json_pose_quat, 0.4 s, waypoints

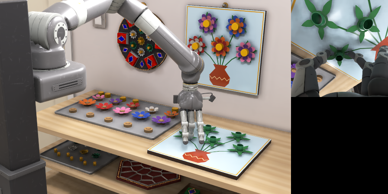R 594 -167 841, -3 -2 -100, -68 -73 3, 55, tips 0 -40 176, 30 120 161, 0 38 179, -30 116 163. Base. Camera -680 -1134 1527, 69 65 -32, 69 -72 1
{"arm": {"position": [0.594, -0.167, 0.841], "rotation": [0.014, 0.931, -0.364, -0.008], "gripper": 0.055, "thumb": [0.000, -0.040, 0.176], "index": [0.030, 0.120, 0.161], "middle": [0.000, 0.038, 0.179], "ring": [-0.030, 0.116, 0.163]}, "base": [0.000, 0.000, 0.000]}

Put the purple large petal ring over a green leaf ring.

{"arm": {"gripper": 0.084, "thumb": [0.000, -0.054, 0.176], "index": [0.030, 0.125, 0.157], "middle": [0.000, 0.053, 0.178], "ring": [-0.030, 0.124, 0.157]}}
